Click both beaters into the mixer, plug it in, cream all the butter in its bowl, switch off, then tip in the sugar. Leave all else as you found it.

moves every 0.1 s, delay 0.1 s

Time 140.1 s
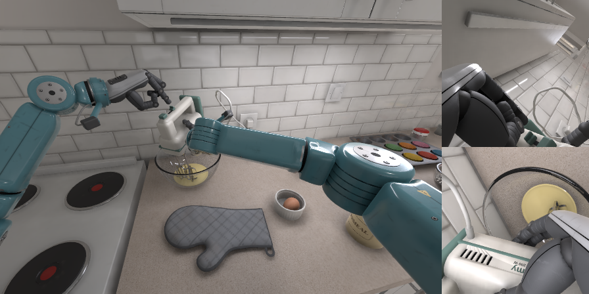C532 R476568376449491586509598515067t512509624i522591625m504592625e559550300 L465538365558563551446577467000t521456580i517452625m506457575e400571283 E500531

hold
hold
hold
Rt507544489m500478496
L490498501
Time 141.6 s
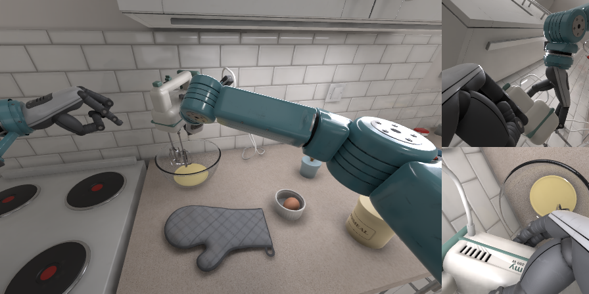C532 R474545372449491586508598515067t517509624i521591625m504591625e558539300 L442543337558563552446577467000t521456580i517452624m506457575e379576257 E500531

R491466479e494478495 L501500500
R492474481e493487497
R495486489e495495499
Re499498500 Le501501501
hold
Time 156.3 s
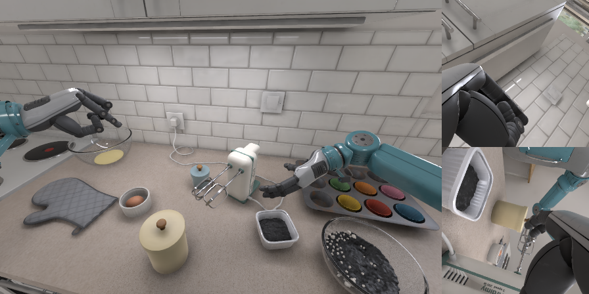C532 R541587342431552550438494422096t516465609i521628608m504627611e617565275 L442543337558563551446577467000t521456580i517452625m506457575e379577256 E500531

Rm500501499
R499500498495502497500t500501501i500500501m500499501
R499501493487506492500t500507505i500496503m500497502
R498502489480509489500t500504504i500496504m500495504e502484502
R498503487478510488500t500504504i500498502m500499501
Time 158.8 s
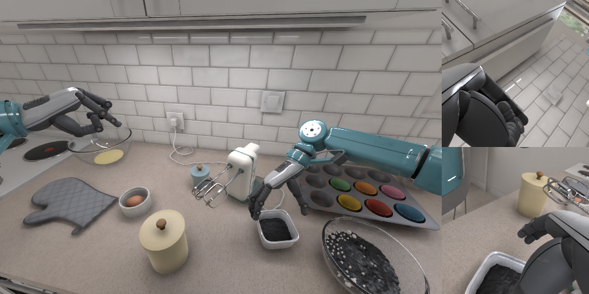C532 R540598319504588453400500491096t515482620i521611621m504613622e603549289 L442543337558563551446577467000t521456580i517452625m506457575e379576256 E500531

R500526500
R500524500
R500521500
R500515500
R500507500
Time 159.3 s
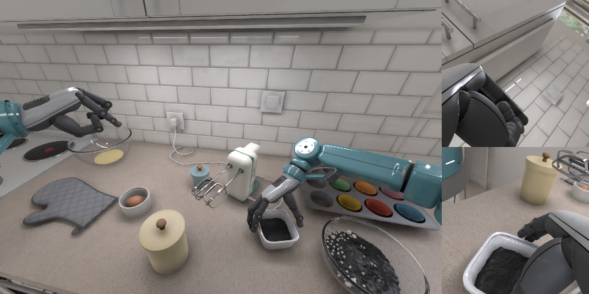C532 R540610318504588453400500491096t515482620i521611621m504613622e602556290 L442543337558563551446577467000t521456580i517452624m506457575e379576256 E500531

hold
R500500500e500496500
Rt500505503i500495503m500494503
Rt500510504i500490504m500488503
Rt500512504i500487504m500487502
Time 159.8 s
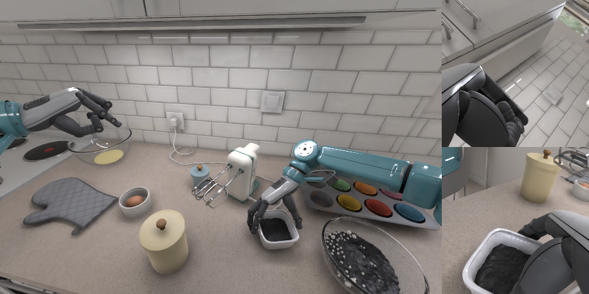C532 R540611319504588453400500491096t515484621i521610622m504610624e601556290 L442543337558563551446577467000t521456580i517452625m506457575e379577256 E500531

Rt500512502i500499500m500488500
Rt500497499i500503499m500489500
Ri500504499m500487500
Rt500503501i500494502m500497501
Rt500523503i500487503m500496500
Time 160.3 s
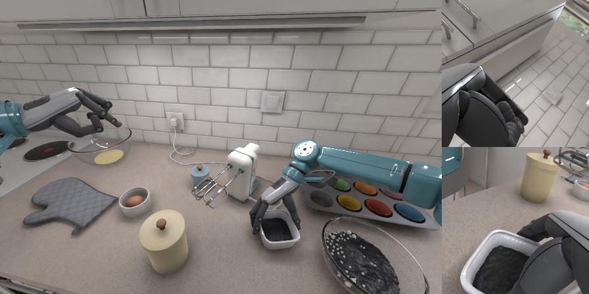C532 R540611319504588453400500491096t515486622i521608623m504594625e601556290 L442543337558563551446577467000t521456580i517452624m506457575e379577256 E500531

Rt501538503i499479504m500494500
Rt500533503m500491500
Rt500536501i499475503m500479498
Rt500534501i499474503
R500501500
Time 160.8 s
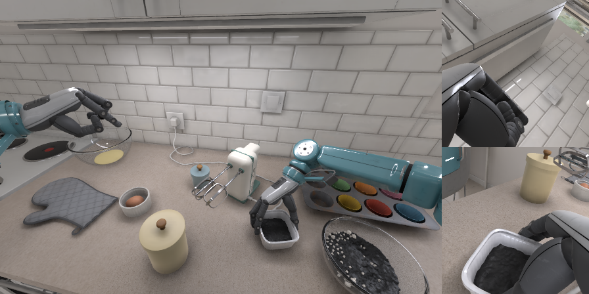C532 R540611319504588453400500491089t516495624i521601625m504597625e601556290 L442543337558563551446577467000t521456580i517452624m506457575e379577256 E500531

Rt500535501i499476503
hold
R500496500
R500486500
R500474500
R500465500
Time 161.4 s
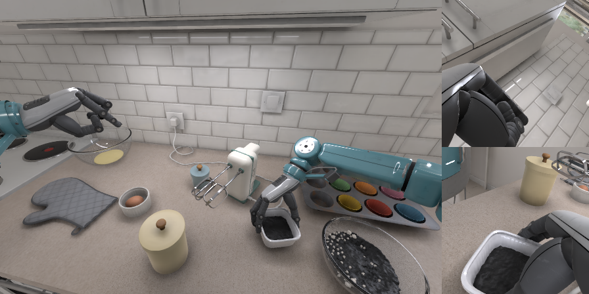C532 R540608318504588453400500491088t515494624i521599625m504595625e602555290 L442543337558563551446577467000t521456580i517452624m506457575e379577256 E500531

R500460500
R500457501e501478499
R500456502t500537501i500479503m501482498e499477500
R500456504e496479501
R500461507500502500500e495484502
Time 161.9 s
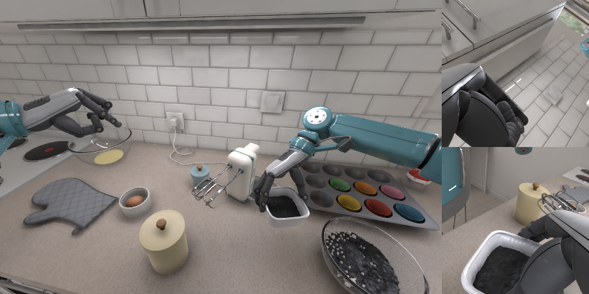C532 R540586319504588453400500491088t515494624i521600625m504595625e603545289 L442543337558563551446577467000t521456580i517452624m506457575e379576256 E500531

R502469510500506500500e497486501
R503478510500511500500
R502485509500515500500
R502490507500517500500t503537502
R502491506500518500500
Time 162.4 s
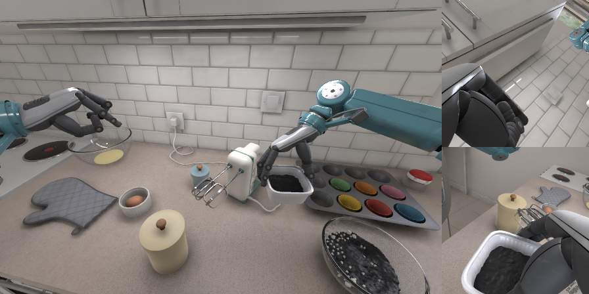C532 R541573324496588453400500509088t514494624i522600625m504595625e604539288 L442543337558563551446577467000t521456580i517452625m506457575e379576256 E500531

R503491507500518500500
R503492507500517501500
R503492508500517501500e512493489
R502492508500518500500
R502492508500518500500
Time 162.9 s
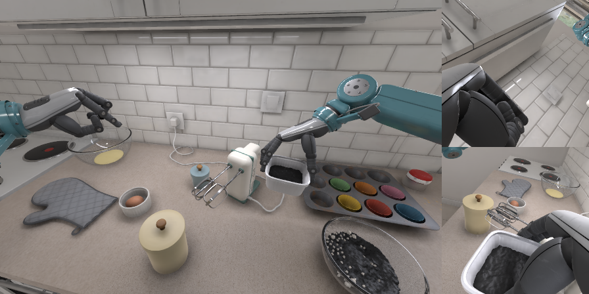C532 R542569328481588456409500541089t515493624i522600625m504595625e611537282 L442543337558563551446577467000t521456580i517452625m506457575e379577256 E500531

R503493509501518500500
R503493509501517500500
R503493509500517500500
R503493509500518500500
R502493510500518500500
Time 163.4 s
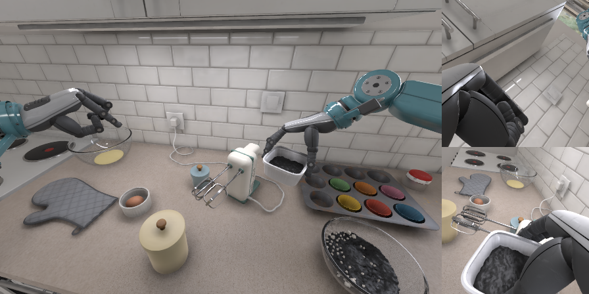C532 R542566333468588465427500568089t515493624i522600625m504595625e616534277 L442543337558563551446577467000t521456580i517452624m506457575e379577256 E500531

R502493510500517500500e505489490
R502493509500517500500
R503493509500518500500
R503493509500518500500
R502493509500518500500t503538501i498478502
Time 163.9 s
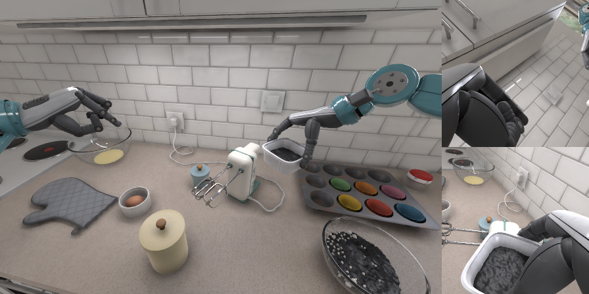C532 R543562338458588477453500588089t515493624i522600625m504595625e619529272 L442542337558563551446577467000t521456580i517452625m506457575e379576256 E500531

R502493509500517500500
R502493509500517500500
R502493509500518500500
R501494507501515500500e497487497
Re498491498
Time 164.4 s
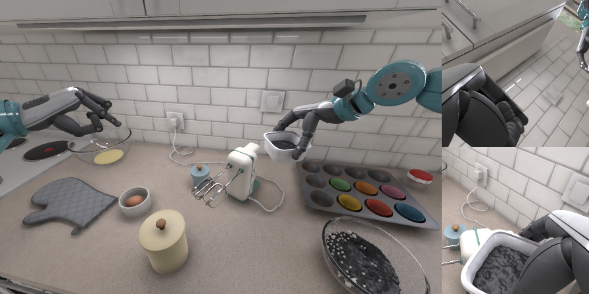C532 R544559344453588492483500599088t517494624i520599625m504595625e619524269 L442542337558563551446577467000t521456580i517452624m506457575e379576256 E500531

R500498501500502500500
Rt500537501i499479503m501481498
hold
B500501500
B502505501
